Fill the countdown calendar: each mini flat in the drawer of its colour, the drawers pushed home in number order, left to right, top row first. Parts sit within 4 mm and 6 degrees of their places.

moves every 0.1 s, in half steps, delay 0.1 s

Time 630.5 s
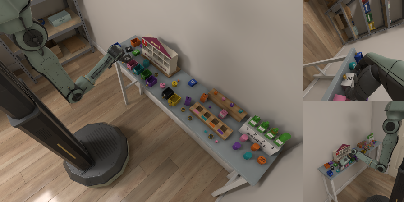C557 R436742505543585531442500581035t520519649i520593650m508552590r487549579e375708404

Rt500505500i500495500
hold
Rt500504500i500495500
Rt500499500i500499500
Rt500504499i500495499m500500499
Rt500511498i501490498m500500496r500500497
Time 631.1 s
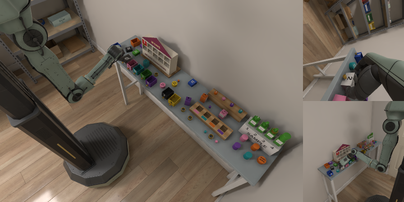C557 R436742505543585531442500581030t520522649i520589650m508552590r487549579e375708404

Rt501516498i502486498
Rm500500496r500500496
R500498500503500497500t501515498i502485498m500500496r500500497
R498494499504500493500m500500496r500500497
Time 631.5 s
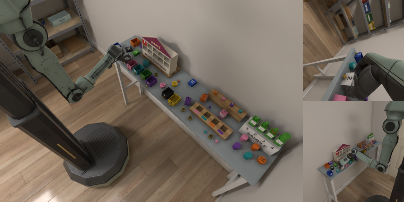C557 R436742505543585531442500581026t520525649i520588650m508553585r487549576e375708404

R498486499m500500496r500500497
R501476498501500498500m500500496r500501497
R510456498
R521440494m500500497r500501497
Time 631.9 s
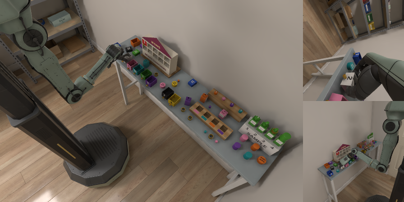C557 R437738504545583533442500581026t520524649i520588650m508553579r487549572e374708403

R548438485500498500500
R575444479499494502500m500501498r500501497
R588446472497494503500
R589448470497494503500
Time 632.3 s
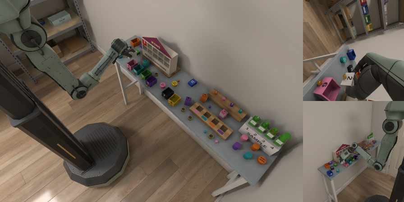C557 R448725501544583534439500580027t520524649i520588650m508553577r487550569e382707408

R581450468499494502500m500501499r500501499
R572452469499496502500
R559458476497498500500
R547468484497498500500
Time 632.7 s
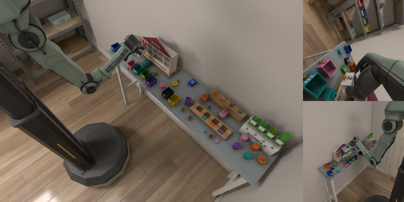C557 R465714494541584535436499577027t520524649i520588650m508554576r487551567e397704415

R532482495
R520492504500498500500
hold
R502500501
